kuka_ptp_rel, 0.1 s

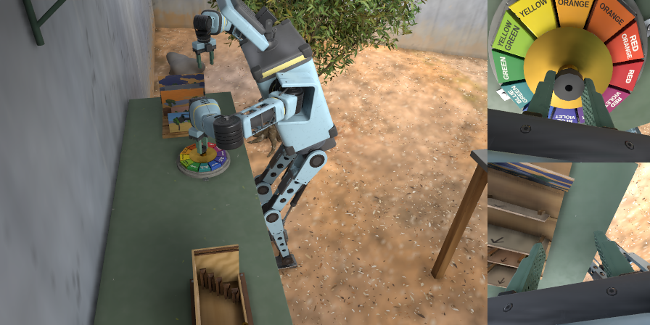R joints 122 77 -76 132 109 -107 119, 331 -337 237, 0 0 -100, -87 -49 0, 62. L joints 116 43 -102 123 -93 80 -140, 398 162 71, 0 -1 -100, -64 -77 1, 33. Torso joints 446. Base. Camera 437 1589 1071, -12 -79 -61, -99 16 -1

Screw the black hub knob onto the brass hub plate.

L: PTP_REL {A1 -0.14, A2 0.10, A3 0.18, A4 -0.12, A5 0.23, A6 -0.02, A7 -6.27}
L: GRIP(21.9)
